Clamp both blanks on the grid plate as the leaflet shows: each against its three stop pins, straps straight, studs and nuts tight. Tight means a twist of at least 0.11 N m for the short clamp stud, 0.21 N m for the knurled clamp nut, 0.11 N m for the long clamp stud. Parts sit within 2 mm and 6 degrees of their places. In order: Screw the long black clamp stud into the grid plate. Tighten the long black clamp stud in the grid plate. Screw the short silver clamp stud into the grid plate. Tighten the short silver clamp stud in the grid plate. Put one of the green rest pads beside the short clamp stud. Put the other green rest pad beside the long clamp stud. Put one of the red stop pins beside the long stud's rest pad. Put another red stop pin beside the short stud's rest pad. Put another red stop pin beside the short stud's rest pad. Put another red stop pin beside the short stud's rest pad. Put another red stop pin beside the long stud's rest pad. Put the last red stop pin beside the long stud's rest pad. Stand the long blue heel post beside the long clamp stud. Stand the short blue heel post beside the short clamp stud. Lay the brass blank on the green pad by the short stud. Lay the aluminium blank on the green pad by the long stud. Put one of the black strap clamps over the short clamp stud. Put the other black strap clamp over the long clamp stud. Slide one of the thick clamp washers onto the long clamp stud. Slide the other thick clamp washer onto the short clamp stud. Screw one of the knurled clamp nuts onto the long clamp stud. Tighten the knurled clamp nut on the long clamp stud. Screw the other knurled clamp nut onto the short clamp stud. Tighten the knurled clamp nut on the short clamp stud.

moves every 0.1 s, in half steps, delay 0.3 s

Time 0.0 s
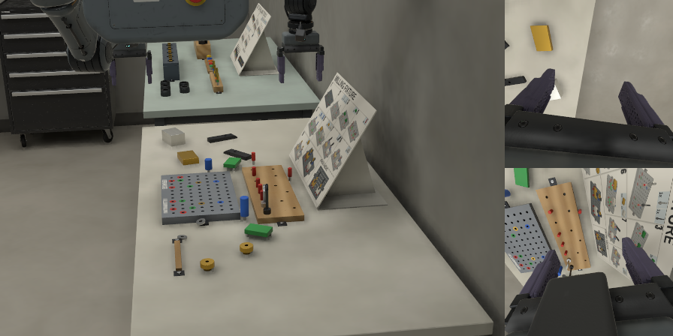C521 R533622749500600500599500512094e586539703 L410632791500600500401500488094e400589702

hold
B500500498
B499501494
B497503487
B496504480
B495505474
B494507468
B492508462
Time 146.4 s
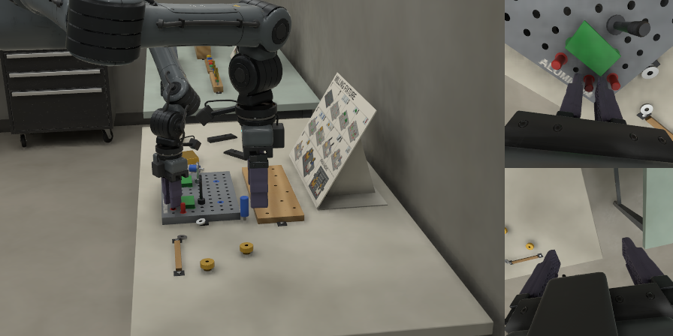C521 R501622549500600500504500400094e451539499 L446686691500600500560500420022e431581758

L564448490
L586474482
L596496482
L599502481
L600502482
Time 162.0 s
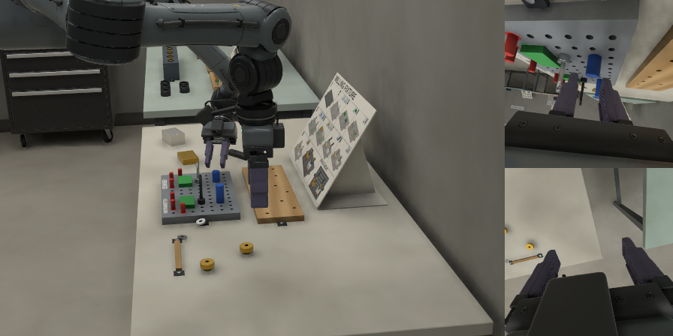C521 R501622549500600500504500400094e451538499 L469675745483570431596497474032e441570761

L459530607539554478540
L462528609538554472537
L464528606535554468500
L465528604530554465500
L469526602527554463500
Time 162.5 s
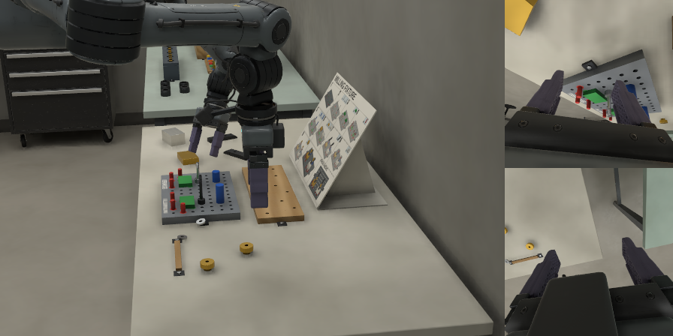C521 R501622549500600500504500400094e451538499 L460681771475592469573497432085e434559769

L475520586524544468500
L483514563516534475500
L493508536510520485500
hold
L500502500
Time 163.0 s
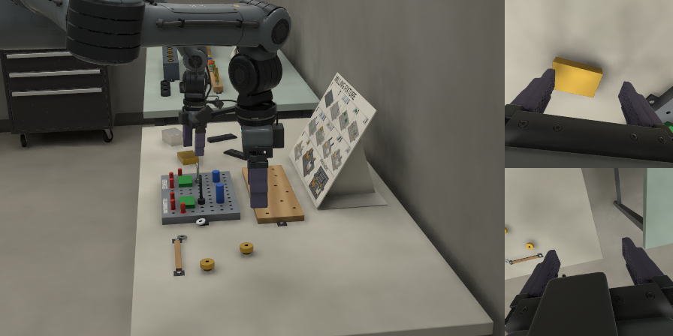C521 R501622549500600500504500400094e451538499 L452687795497600498535499406094e421553775

hold
hold
hold
L500516500
L500530500
L499534497
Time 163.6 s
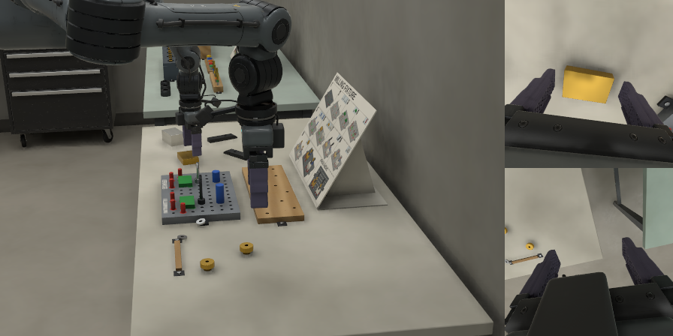C521 R501622549500600500504500400094e451538499 L452688797499600500533500406094e420553776

L500528500501502498500
hold
L500504500
hold
L500500500500500500460
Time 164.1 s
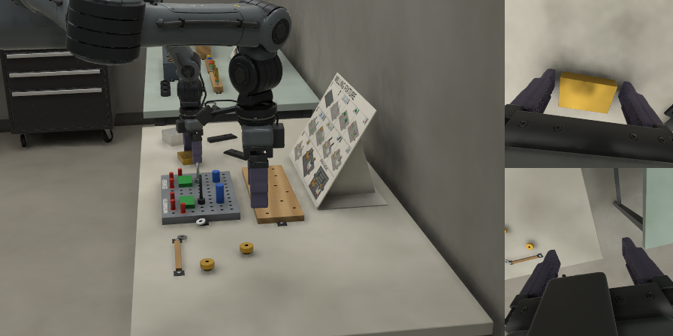C521 R501622549500600500504500400094e451538499 L452695797500600500532500405094e423559773

L500500500500500500460
L500500500500500500460
hold
hold
L500500500500500500460
L500500500500500500490
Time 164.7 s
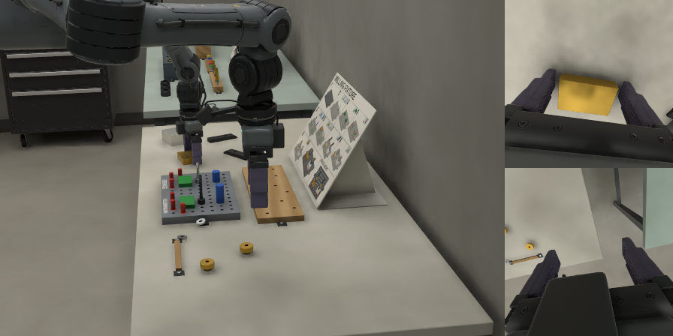C521 R501622549500600500504500400094e451538499 L452695797500600500532500405078e423559773

L500500500500500500490
L500500500500500500490
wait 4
L501472496
L501446484
L503438459500504500500
L503446426497508501500
L505456405497510501500
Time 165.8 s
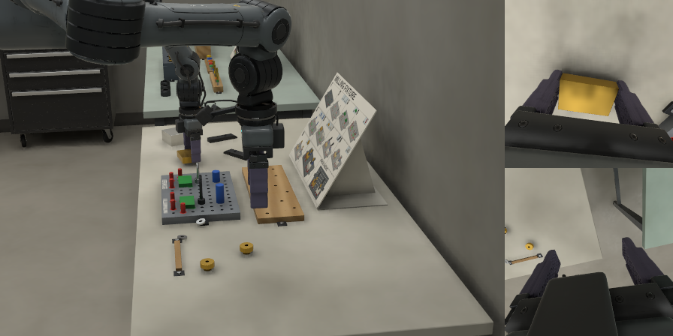C521 R501622549500600500504500400094e451538499 L452690795500600501532501405076e420554775

L503462404499510502500
L505464405500510500500
L505464405500510500500
L503464404499510502500
L503466404497508501500
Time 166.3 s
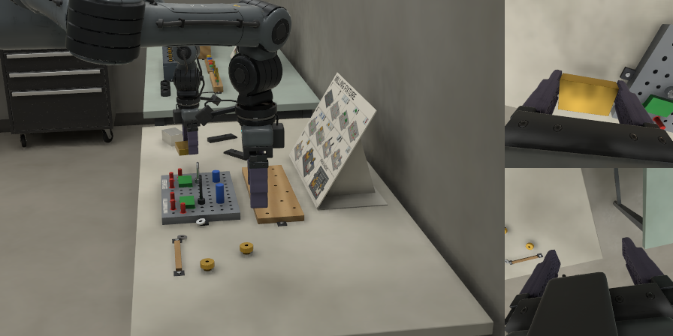C521 R501622549500600500504500400094e451538499 L453678771500600501523501403076e414544779

L506470403498508499500
L505480405500510500500e528510494
L504508421499508502500e538526489
L504534447499506502500
L497546472
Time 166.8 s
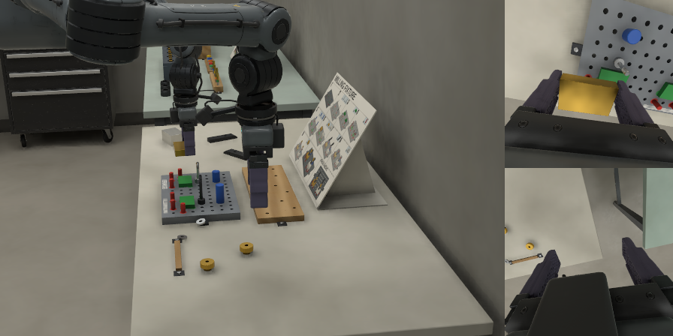C521 R501622549500600500504500400094e451538499 L453670744501600501515500401076e416544778

L500540488
L501528498
L500514500
L499504502
hold
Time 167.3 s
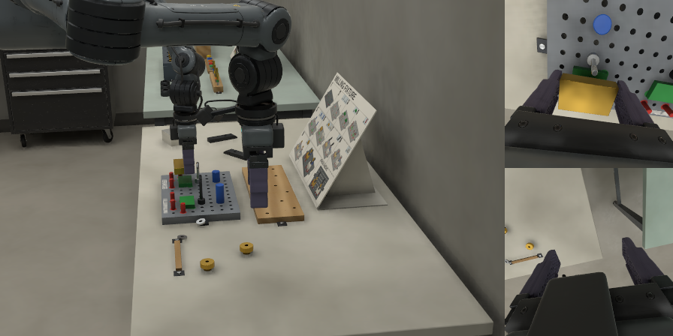C521 R501622549500600500504500400094e451538499 L454681736500600500512500401076e424553775

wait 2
L500498500
L500502500
L499506502
L499508502
L499506502
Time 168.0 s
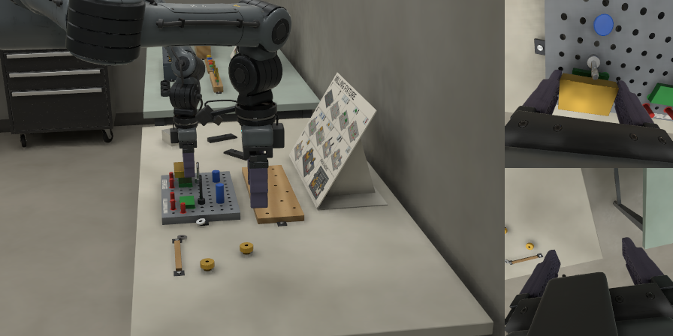C521 R501622549500600500504500400094e451538499 L454682736500600500512500401076e424554774

L502506501
L502506501
L500506500
L498504503
L497500505
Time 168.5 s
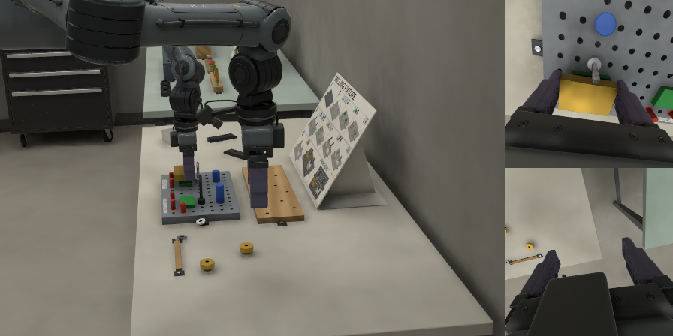C521 R501622549500600500504500400094e451538499 L454686737500600500512500401076e425556774

L495498504
hold
L498498503
L499500502
L499500502
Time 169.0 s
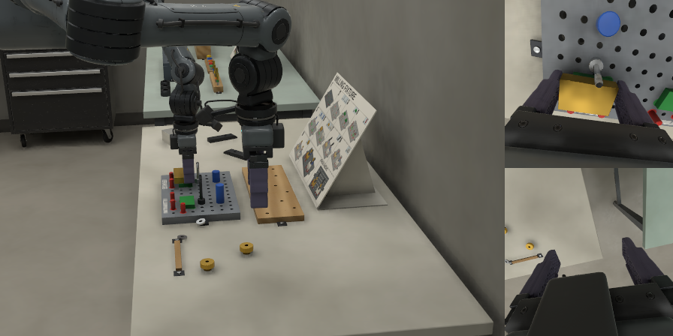C521 R501622549500600500504500400094e451538499 L453687737500600500512500401076e425556773

hold
hold
L500496500
hold
hold
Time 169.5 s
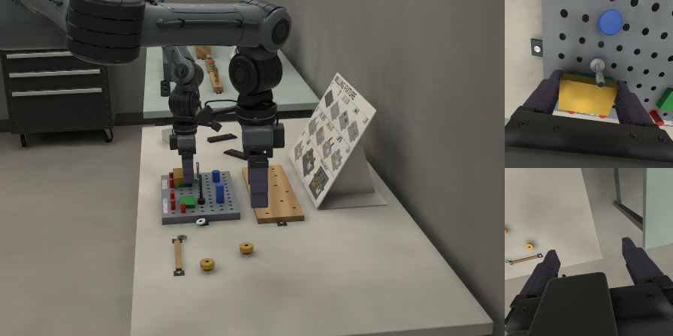C521 R501622549500600500504500400094e451538499 L453687737500600500512500401076e425556773

hold
L500500500500500500514
L500500500500500500509
hold
hold
hold
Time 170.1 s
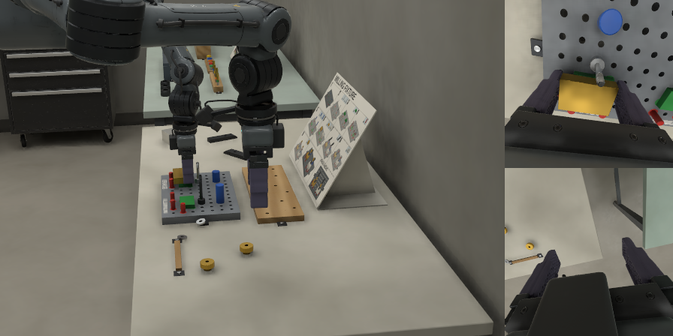C521 R501622549500600500504500400094e451538499 L453687737500600500512500401076e425556773

hold
L499490502
L501464503
L498448518500498500509
L488454554500494500500
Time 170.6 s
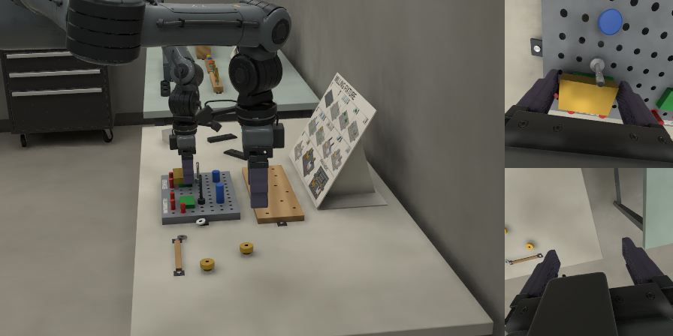C521 R501622549500600500504500400094e451538499 L453686737500600500512500401085e424556774

L483466584500490500500
L480474597500490500500
L481478598499490502500
L480480599500488500500
L480480599500488500500
